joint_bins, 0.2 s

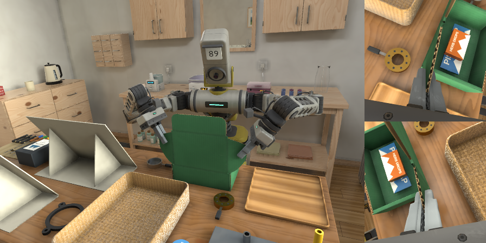R joints 87 35 -54 81 -82 94 -26, 525 -122 173, 15 52 -84, 96 -28 0, 2. L joints 106 42 -92 69 -51 80 -56, 548 169 156, 7 -61 -79, -99 -11 0, 2. Torso joints 221. Base. Camera 1303 232 559, -88 -31 -35, -31 95 -6

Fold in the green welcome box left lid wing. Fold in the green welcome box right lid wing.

128 135 126 149 117 119 167 0 135 143 123 160 116 104 169 0 128 128 128 128
